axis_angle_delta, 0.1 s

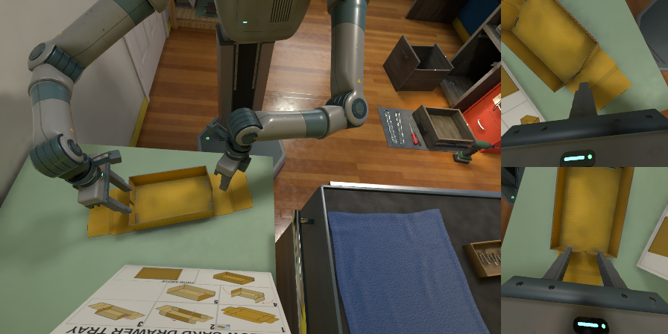R 531 -486 852, 1 21 -98, 100 1 1, 61. L 534 -195 852, 12 -20 -97, -78 59 -22, 0. Base. Camera 872 -250 1583, -47 18 -87, 21 97 9

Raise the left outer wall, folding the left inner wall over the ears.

right position: -0.2 0.1 -1.3; rotation: -0.32 0.94 0.10 0.7; gripper: 6.3
left position: -0.3 2.2 0.0; rotation: 0.46 -0.41 -0.79 12.4
base: 0.0 0.0 0.0
